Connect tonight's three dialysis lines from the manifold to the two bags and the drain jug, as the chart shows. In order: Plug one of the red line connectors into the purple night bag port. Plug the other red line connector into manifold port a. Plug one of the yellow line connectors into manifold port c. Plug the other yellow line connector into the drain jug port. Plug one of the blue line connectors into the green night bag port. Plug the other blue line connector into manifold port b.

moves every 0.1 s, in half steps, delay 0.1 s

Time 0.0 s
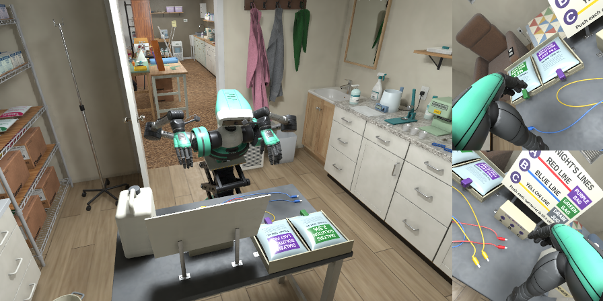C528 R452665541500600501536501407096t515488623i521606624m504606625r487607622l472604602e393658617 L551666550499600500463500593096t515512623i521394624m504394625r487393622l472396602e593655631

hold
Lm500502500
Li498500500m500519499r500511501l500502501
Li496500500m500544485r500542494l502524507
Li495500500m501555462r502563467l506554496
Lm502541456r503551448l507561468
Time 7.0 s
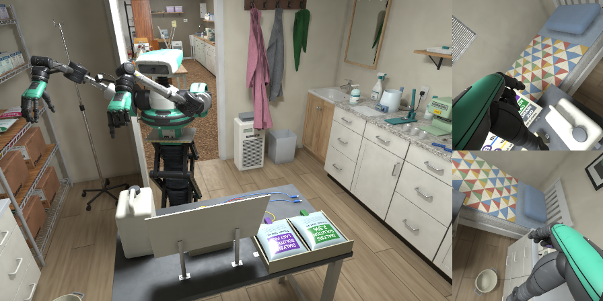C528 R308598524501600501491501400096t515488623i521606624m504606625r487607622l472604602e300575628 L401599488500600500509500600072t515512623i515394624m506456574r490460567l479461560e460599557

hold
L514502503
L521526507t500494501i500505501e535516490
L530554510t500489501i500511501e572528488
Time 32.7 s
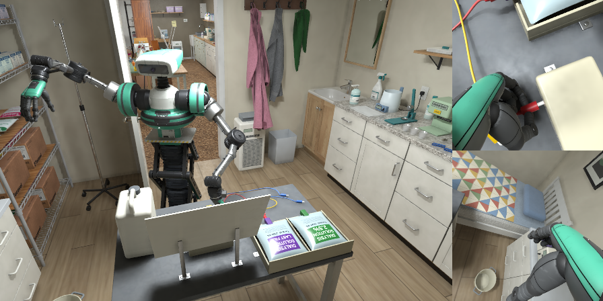C528 R308598524500600501491501400096t515488623i521606624m504606625r487607622l472604602e298574628 L489729495462580453421446472003t518466606i519442608m507455562r490457556l478458551e512662590

Lt501493497i502510494
Lt501492496i501511494
Lt501490495i501512493
L500500497503498500500t502483490i503518488m500500501
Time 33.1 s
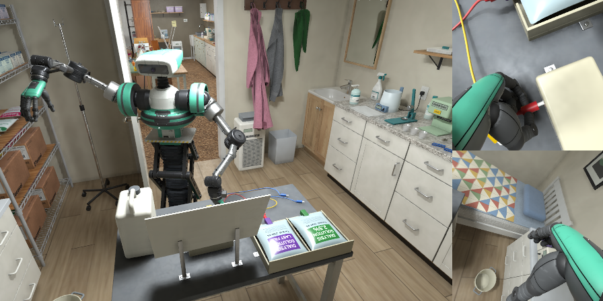C528 R308598524500600501491501400096t515488623i521606624m504606625r487607622l472604602e298574628 L489729495462580453421446472003t518466606i518442607m507455562r490457556l478458551e512662590

L500500497503496500500t503484491i504516489
L500498494503494500500t503482490i504518488
L501498493504494501500t504480488i505520486
L503500489506490503500t504479487i505521485m500500499
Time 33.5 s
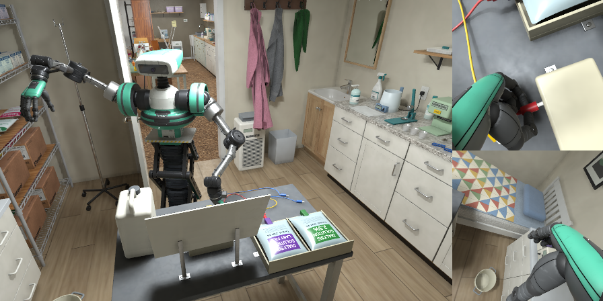C528 R308598524500600501491501400096t515488623i521606624m504606625r487607622l472604602e298574628 L489729495464581454422447468002t517466606i519443607m507455563r490457556l478458551e511662589

L503500486507488501500
L504500484510486501500
L506498483508486503500
L506498480508486503500
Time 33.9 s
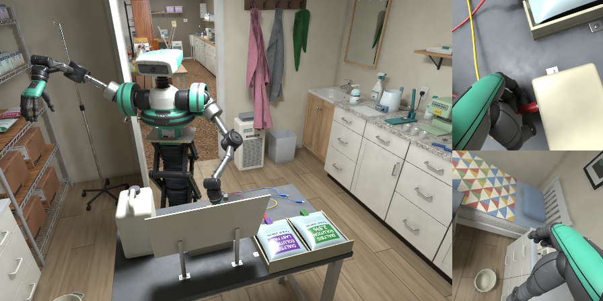C528 R308597525500600501491501400096t515488623i521606624m504606625r487607622l472604602e298574628 L490729493466583455426447458001t515465605i519443607m507455562r490457556l478458551e508662585

L507500479507486501500
L507498476507488501500
L506500477507492501500t506480487i505521486
hold
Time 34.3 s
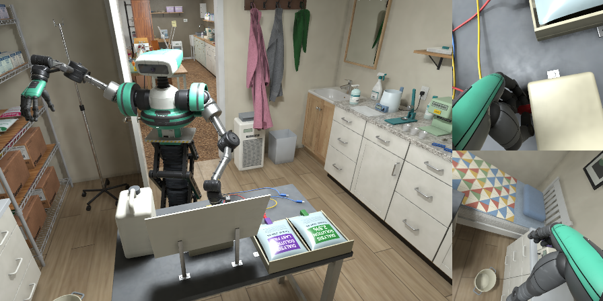C528 R308597525500600501491501400096t515488623i521606624m504606625r487607622l472604602e298574628 L490729492469585457431449449001t513464605i519442607m507455562r490457556l478458551e504661581

L504500482500498500500
hold
hold
hold
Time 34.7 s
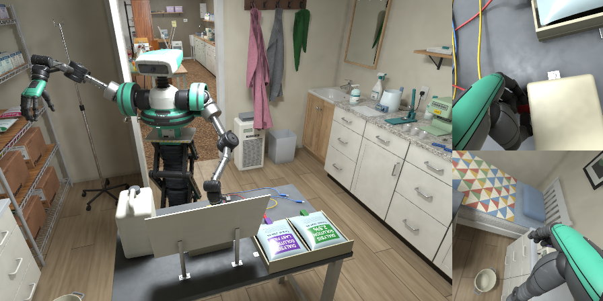C528 R308597525500600501491501400096t515488623i521606624m504606625r487607622l472604602e298574628 L491729491470585457432449448000t512464604i518442607m507455562r490457556l478458551e502661580

L501500490493512499500
L500500497487522499500
L499500501486524497500
L497500506489520497500
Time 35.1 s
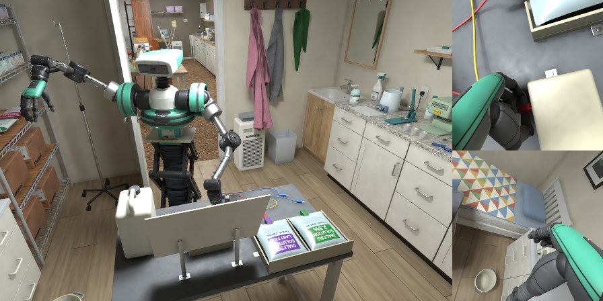C528 R308597524500600501491501400096t515488623i521606624m504606625r487607622l472604602e298574628 L490729492467583455427447457000t514464605i518442607m507455562r490457556l478458551e505662583

hold
hold
L499500501500502500500t503483490i504518489r500499499l500500499
Lt503484490
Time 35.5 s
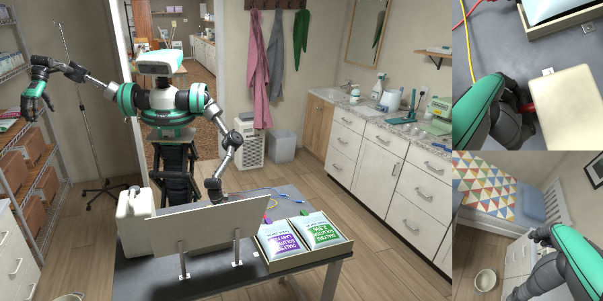C528 R308598524500600501491501400096t515488623i521606624m504606625r487607622l472604602e298574628 L490729492465582454423447464001t516465605i518442607m507455562r490457556l478458551e509662586

Lt502489495i503513493
Lt501496498i501505498r500501500l500500501
Lt500500499i500501500r500501501
Lt500501499i500499499
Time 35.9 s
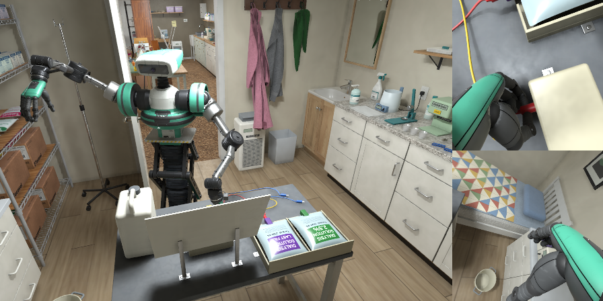C528 R309598524500600501491501400096t515488623i521606624m504606625r487607622l472604602e298574628 L490729492464581454423447465002t516466606i518441608m507455562r490457555l478458551e509662586

Lt500502499i500499499
Lt500502500i500499500
Lt500505500i499495500m500501502r500500501l501500501
Lt501508502i499492500m500501506r500500503l500500501
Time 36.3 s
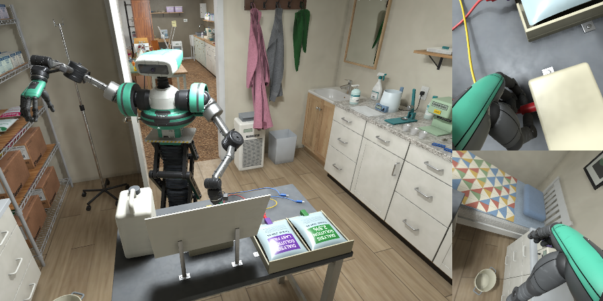C528 R308598524500600501491501400096t515488623i521606624m504606625r487607622l472604602e298574628 L490729492464582454423447465006t516468605i518439608m507455562r490457556l478458551e509662586

Lt501505501i499492500m500501508r500501504l501502504
Li500497500m500501507r500502507l501503504
Lm500500506l501502505
Li500501500r500501504l500501504
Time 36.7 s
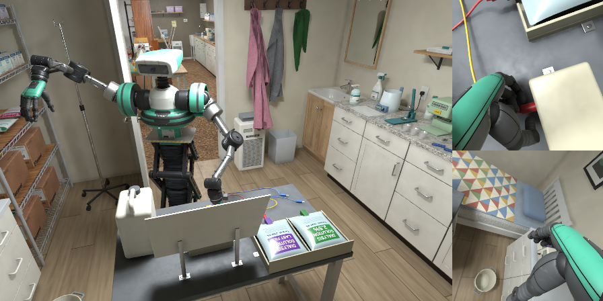C528 R308598524500600501491501400096t515488623i521606624m504606625r487607622l472604602e298574628 L490729492464582454423447465015t517474607i517432608m507457571r490459562l479461555e509662586

L501496501500502500500l500500503
L506482514504512496500r500500502e521486504
L511468528509526492500
L510466535514546486500
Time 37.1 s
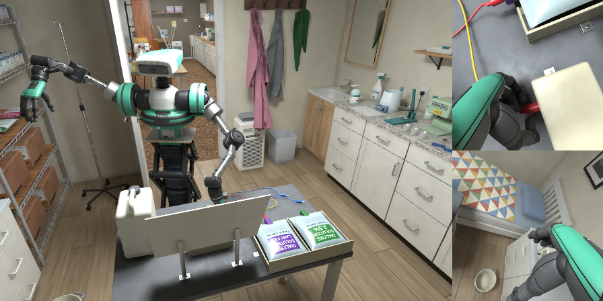C528 R308598524500600501491501400096t515488623i521606624m504606625r487607622l472604602e298575628 L491727494464583458420449468014t517474606i517432608m507456574r490460566l478461559e510661587

L504474541517560480500
L497482540516564476500
L494488540513566473500
L491494537510566473500
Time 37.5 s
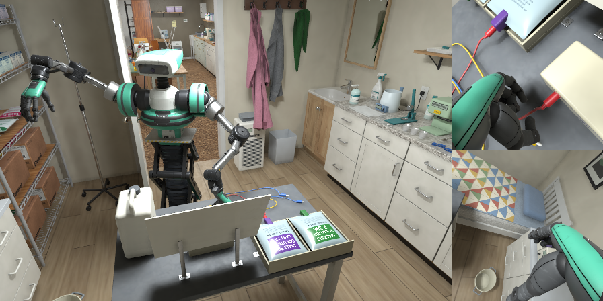C528 R308597524500600501491501400096t515488623i521606624m504606625r487607622l472604602e298575628 L491722504465592484407464501014t517474606i517432608m507456574r490459566l478461559e517656590

L488498537507566473500
L487502538503564472500
L487504538497564472500e525478520
L487510535495562475500e527478521
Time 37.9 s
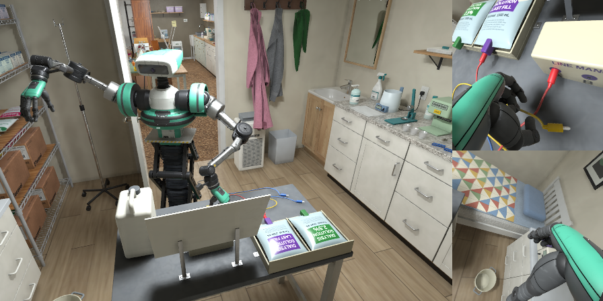C528 R308598524500600501491501400096t515488623i521606624m504606625r487607622l472604602e298575628 L490722512482598501412483545014t517474606i517432608m507456574r490459566l478461559e522653593

L487512532493558476500
L490520527493546482500
L493520516494532489500
L497514508497516494500
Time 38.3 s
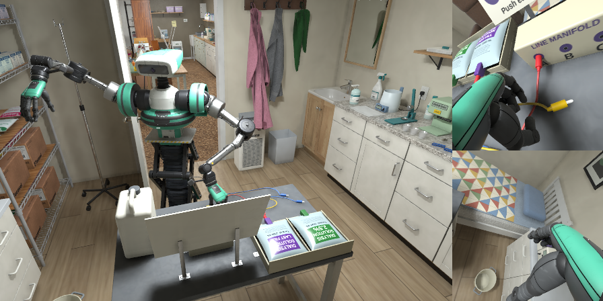C528 R308598524500600501491501400096t515488623i521606624m504606625r487607622l472604602e298575628 L488726518498600500434499575014t517474606i517432608m507456574r490459566l478461559e527650597

hold
L500500500
hold
L499500499
L490500490497500500500
L479504481494502497500
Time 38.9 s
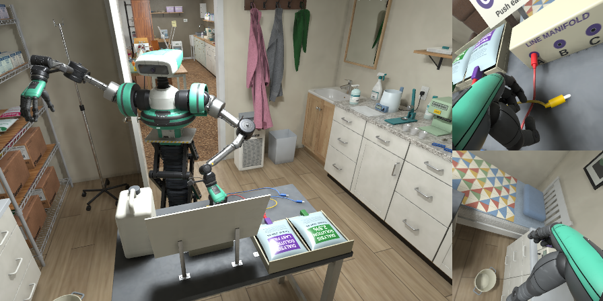C528 R308598524500600501491501400096t515488623i521606624m504606625r487607622l472604602e298575628 L488727519500600500437500578014t517474606i517432608m507456574r490459566l478461559e527650598

L469514474490504493500
L468526473487504490500
L475532480492502491500
L487534490
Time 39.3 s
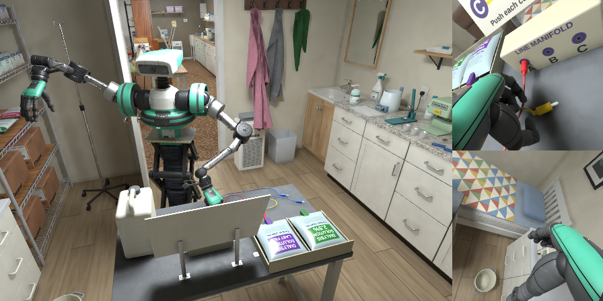C528 R308598524500600501491501400096t515488623i521606624m504606625r487607622l472604602e298575628 L482730514504600493439508579014t517474606i517432608m507456574r490459566l478461559e522655595

L496528496
L500522500
L501516501499500501500
L501512501
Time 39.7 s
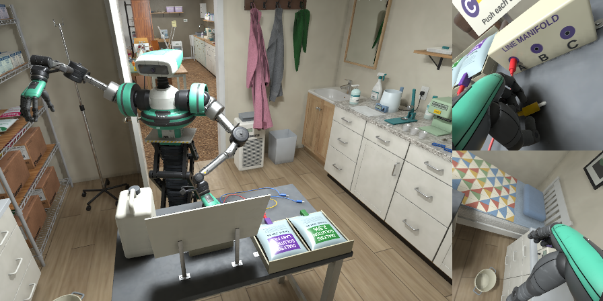C528 R308598524500600501491501400096t515488623i521606624m504606625r487607622l472604602e298575628 L481736512506600492440510579014t517474606i517432608m507456574r490459566l478461559e518659594

hold
hold
hold
Lt501495500i501505500
hold
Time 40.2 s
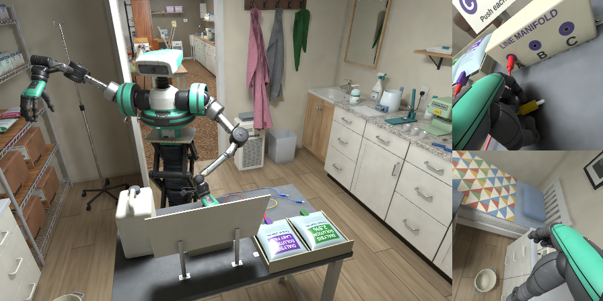C528 R308598524500600501491501400096t515488623i521606624m504606625r487607622l472604602e298575628 L481738512506600492439510579014t517474606i517432608m507456574r490459566l478461559e518660594

L500498500i501505500
Lt500498500i500505500
Li500505500
Lt500498500i500505500
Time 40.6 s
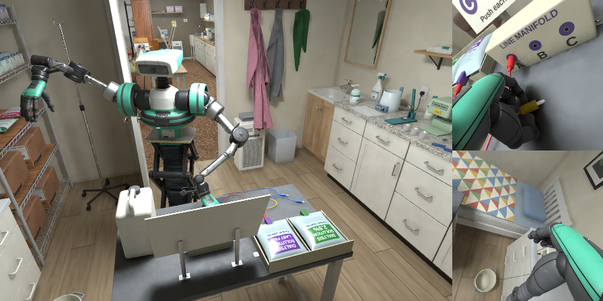C528 R308598524500600501491501400096t515488623i521606624m504606625r487607622l472604602e298575628 L481737512506600492439510579006t518469607i518438608m507456574r490459566l478461559e518660594

Li500503500
Lt501497498i501504498r500500499
Lt501492496i502508495m500500497r500500497l501499498
Lt501489494i502511493
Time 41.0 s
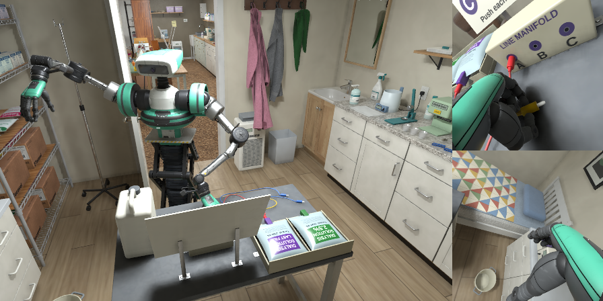C528 R308598524500600501491501400096t515488623i521606624m504606625r487607622l472604602e298575628 L481737512506600492439510579004t518468607i518441608m507456574r490459566l478461559e518660594

Lm500500497r500500497l501499497
Lt501488495i503512494m500500497r500500497
Lm500500497l500500498
Lm500500497r500500497l500500498
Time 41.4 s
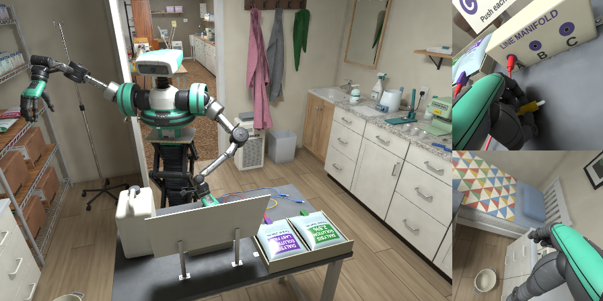C528 R308598524500600501491501400096t515488623i521606624m504606625r487607622l472604602e298575628 L481737512506600492439510579002t518466605i520442607m507456570r490459562l479460556e518660594

Lm500500497l500500498
Lt504489494m500500497r500500497l500500498
L494486494503494503500
L485464487506484509500i494511493m500500497r499499498l500499498
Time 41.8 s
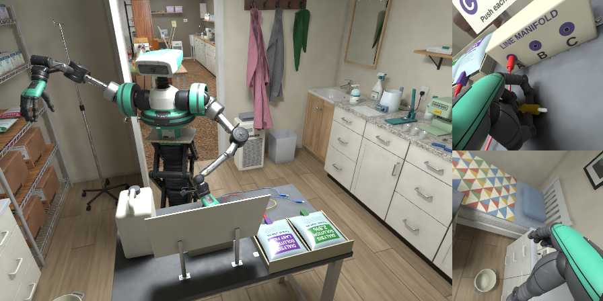C528 R308598524500600501491501400096t515488623i521606624m504606625r487607622l472604602e298575628 L481737512506600492439510579000t516466606i527445607m507456566r491459559l479460554e518660594

L473452479507468516500e482498473
L468458473508452526500e466504466
L466468472510442533500t503489495i501512493m500499499r500499499l500499499
L466478474507440535500
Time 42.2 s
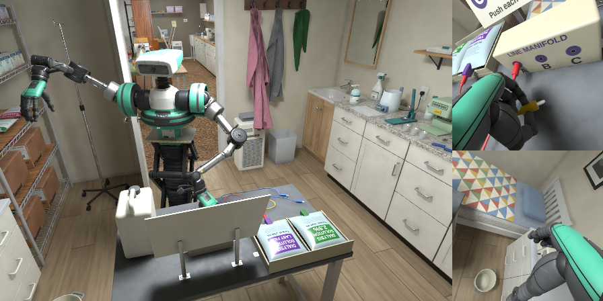C528 R308597524500600501491501400096t515488623i521606624m504606625r487607622l472604602e298575628 L476730508495600496423499564001t519466606i518442608m507456563r490459557l478459552e514660589

L468486479503440534500
L469492480497440534500r500499499
L468496481494438534500
L468502484488438534500e473520498
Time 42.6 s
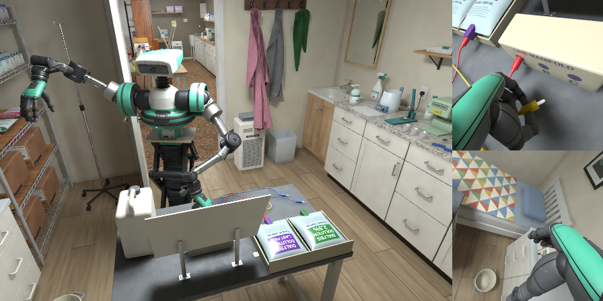C528 R308598524500600501491501400096t515488623i521606624m504606625r487607622l472604602e298574628 L468726503472595490407475525002t519466606i518442608m507455562r490458556l478458551e505664585

L469506486484440530500
L472508489481444527500
L475510489483452523500
L482514493486464517500
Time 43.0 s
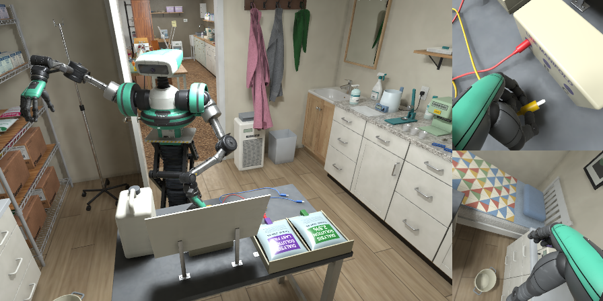C528 R308598524500600501491501400096t515488623i521606624m504606625r487607622l472604602e298574628 L460727499460585465412454488002t519466606i518442608m507455562r490457556l478458551e499669586

L489512497490478510500
L494506500496490504500
hold
hold
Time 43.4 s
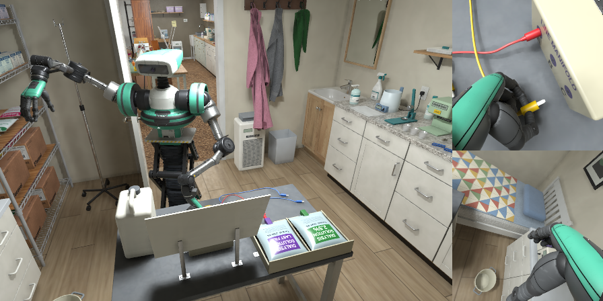C528 R308598524500600501491501400096t515488623i521606624m504606625r487607622l472604602e298574628 L458729497461579452419446476002t519466606i518442608m507455562r490457556l478458551e497672588

hold
hold
L504500490503502500500
L507500479506504503500
L507500470507506504500
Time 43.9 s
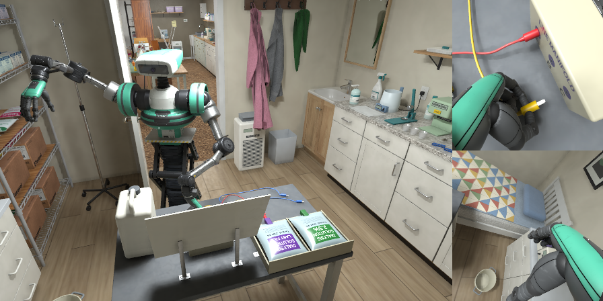C528 R308598524500600501491501400096t515488623i521606624m504606625r487607622l472604602e298574628 L458729496461579454419446476002t519466606i518442608m507455562r490457556l478458551e496672587

L507502468507506501500t501489495i503512492
L507500470
L507498476503502500500
L506498483t500487494i503513493
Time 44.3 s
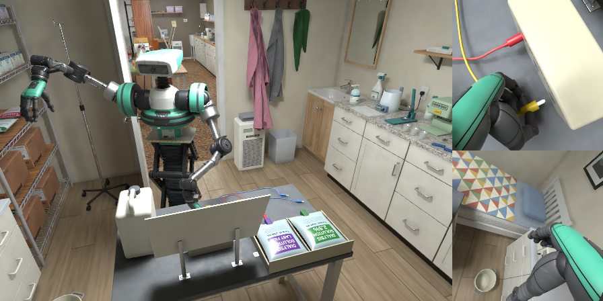C528 R308598524500600501491501400096t515488623i521606624m504606625r487607622l472604602e298574628 L460729490458581458419446477002t519466606i518443608m507455562r490457556l478458551e493669582

L504498487
L503500492
L501500493
L501500493
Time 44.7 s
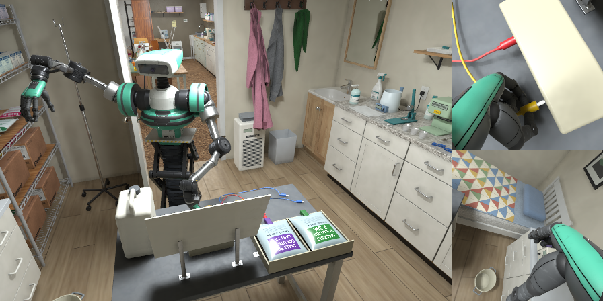C528 R308598524500600501491501400096t515488623i521606624m504606625r487607622l472604602e298574628 L460729487458581459419446477002t518466606i518442608m507455562r490457556l478458551e491668580

hold
L500498497
L500498497
hold
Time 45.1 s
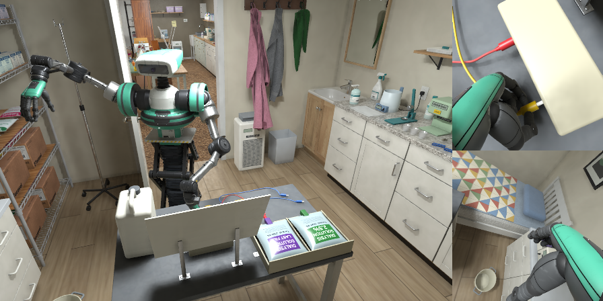C528 R308598524500600501491501400096t515488623i521606624m504606625r487607622l472604602e298574628 L461729487458581459419446477002t518466606i518442608m507455562r490457556l478458551e491668580

hold
L500498497500498500500t501485492i503516490
L501498496501496501500t502478486i505522484m500500501
L501498493504494501500t503477486i505523483
L500498492504492501500
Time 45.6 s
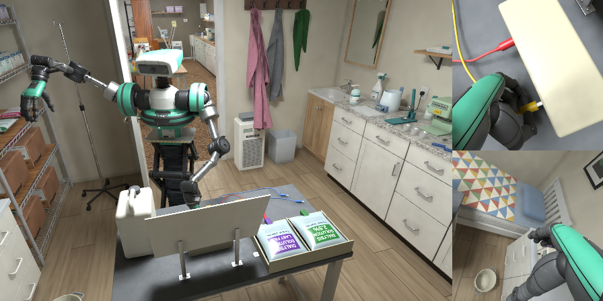C528 R308597524500600501491501400096t515488623i521606624m504606625r487607622l472604602e298574628 L461729487458581459420445474001t517465605i519442608m507455563r490457556l478458551e490668579

L500498489506490500500
L503498486507488501500
L504498484508486503500
L506498483508486503500
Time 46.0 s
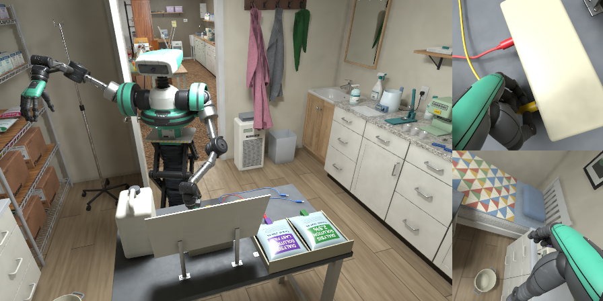C528 R308597524500600501491501400096t515488623i521606624m504606625r487607622l472604602e298574628 L461729485460582459423446466001t516465605i518442608m507455563r490457556l478458551e487666576

L506498480507486501500
L507498479507488501500
L507498476507490501500
L509498475504492501500
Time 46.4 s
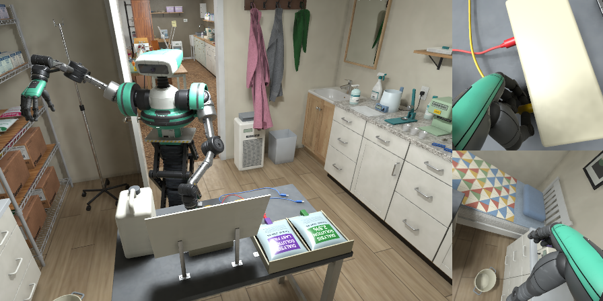C528 R308597525500600501491501400096t515488623i521606624m504606625r487607622l472604602e298574628 L461729484463584461428447455000t513464605i518442608m507455563r490457556l478458551e482664573

L507500479503496500500
L506500483
L506500483500500500500
hold
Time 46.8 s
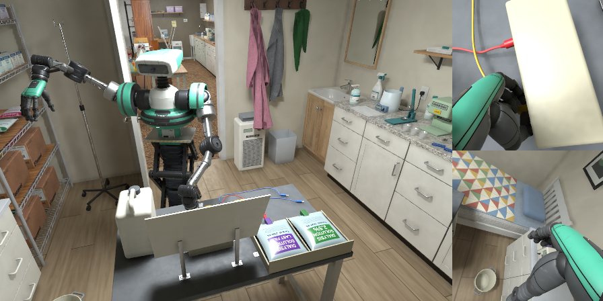C528 R308597525500600501491501400096t515488623i521606624m504606625r487607622l472604602e298574628 L462729483464585461429448452000t512464604i518442608m507455563r490457556l478458551e480662570

L506500483497502500500
L504500490493510499500
L503500500487520496500
L500500506487524496500e538516524
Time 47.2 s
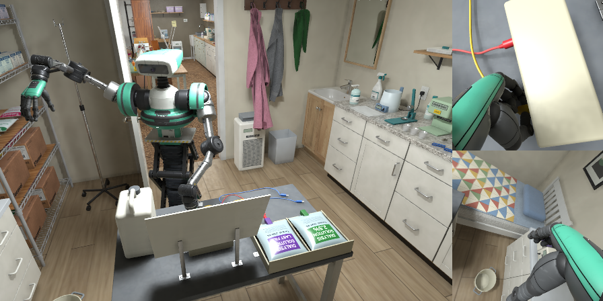C528 R308597525500600501491501400096t515488623i521606624m504606625r487607622l472604602e298574628 L462729483463584460427447457000t513464605i518442608m507455563r490457556l478458551e482663572

L499500507489520497500
L499500504493512499500
L499500504
Lt503478486m500500499
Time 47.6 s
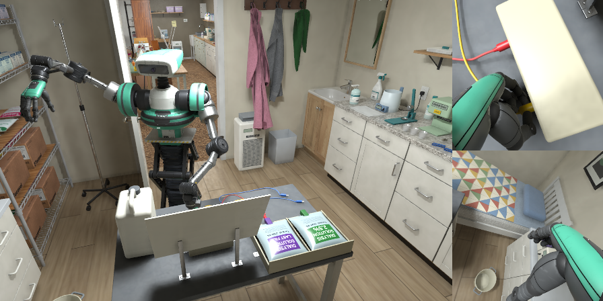C528 R309598524500600501491501400096t515488623i521606624m504606625r487607622l472604602e298574628 L461729484460582459422446470001t516464605i518442608m507455563r490457556l478458551e488666576

hold
L500498500
hold
hold
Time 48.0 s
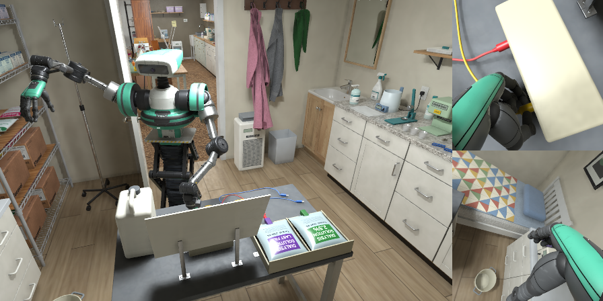C528 R308598524500600501491501400096t515488623i521606624m504606625r487607622l472604602e298574628 L462729484460582459422446470001t516464605i518442608m507455562r490457556l478458551e488666576

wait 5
Lt503479487i505523484
Lt501489494i502512493
L497500503t500501500i500501500
Li500499500
Lt500502500
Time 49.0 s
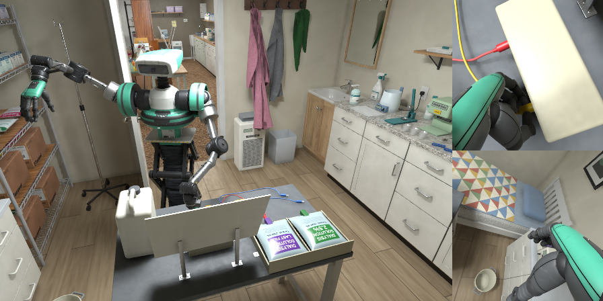C528 R308598524500600501491501400096t515488623i521606624m504606625r487607622l472604602e298574628 L462729484460582459422446470002t516465605i518441609m507455562r490457556l478458551e488666576

Lt500502500i500499499
Lt500503500i500498499
L499500501t500509500i499491498m500501505r500502503l500500502
Li499491499m500502507r500502506l501502505
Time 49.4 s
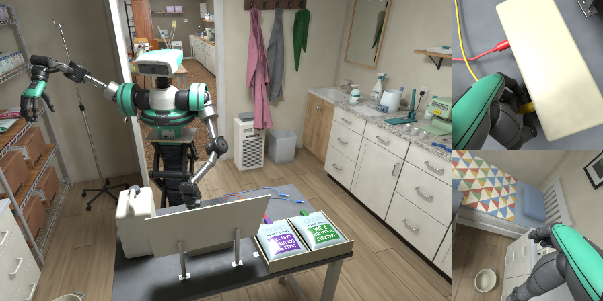C528 R308598524500600501491501400096t515488623i521606624m504606625r487607622l472604602e298574628 L461729484460582459422446470006t516468605i518439609m507455562r490457556l478458551e488666576

Lt501504501i499495500m500502508r500502506l500501503
Lm500500506r500500503l501502505
Li500501500m500499505r500500502l500501504
Li500501500r500500502
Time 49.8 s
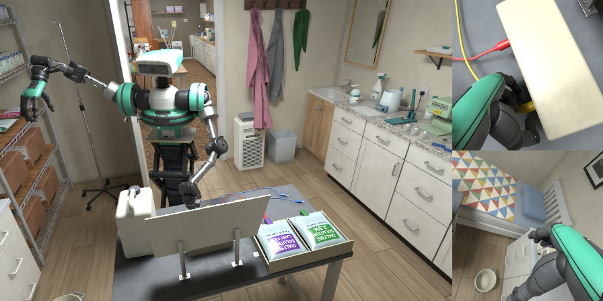C528 R308598524500600501491501400096t515488623i521606624m504606625r487607622l472604602e298574628 L461729484460582459422446470015t517474606i517431608m507457571r490460562l478460555e488666576

L508486509501508499500r500500502
L518464519501518496500r500500502l501500501
L527448530501532490500r500500502
L532440538500548483500r500500502
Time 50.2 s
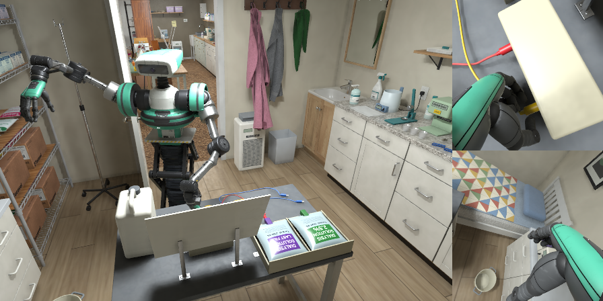C528 R308598524500600501491501400096t515488623i521606624m504606625r487607622l472604602e298574628 L463726486458583462419447474015t517474607i517432608m507456574r490460564l478461559e491666578

L535440541500560480500
L532442541499564479500
L529444541496564479500
L528448540493564482500e576460534
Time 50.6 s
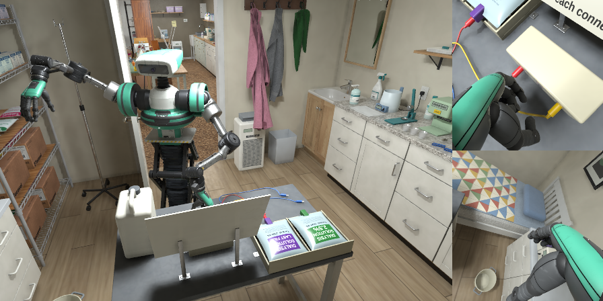C528 R308598524500600501491501400096t515488623i521606624m504606625r487607622l472604602e298574628 L470713495458588478409459509015t517474607i517432608m507456574r490460566l479461559e506662584

L528450540492562483500e576452540
L528454540489562483500
L527456538486564486500
L527460538486564489500
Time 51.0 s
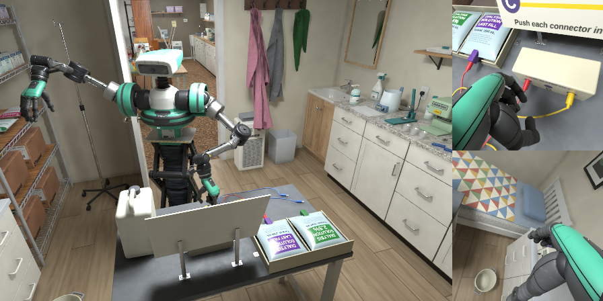C528 R308597524500600501491501400096t515488623i521606624m504606625r487607622l472604602e298574628 L476703504464593490419474552015t517474607i517432608m507456574r490460566l479461559e522653593

L527462538485562490500
L525468537482562493500
L522476537482560496500
L521484533482558498500
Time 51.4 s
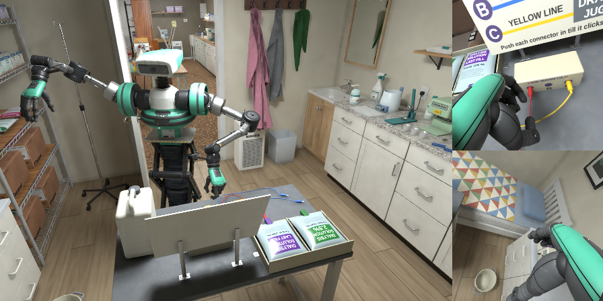C528 R308598524500600501491501400096t515488623i521606624m504606625r487607622l472604602e298574628 L481695512469595494450489586015t517474607i517432608m507456574r490460566l479461559e535637605

L518498524486546500500
L514514517490532501500
L508516509494518503500
hold
